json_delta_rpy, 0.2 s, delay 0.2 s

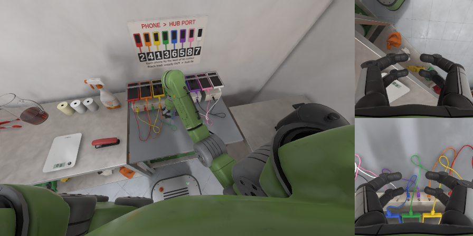R 479 -74 161, 1 0 -100, 0 100 0, 43, tips 18 -30 131, 18 29 131, -18 29 131, -18 -29 130. L 175 555 103, 0 0 -100, -71 71 0, 21, tips 18 18 131, 18 -18 130, -18 -19 130, -18 19 131. Base. Camera 99 -12 737, 52 -11 -85, -20 -98 0

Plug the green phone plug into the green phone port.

{"right": {"position": {"x": 0.3, "y": 0.0, "z": -0.2}}, "left": {"position": {"x": 0.3, "y": 0.0, "z": -0.1}, "grip": 0.16}}
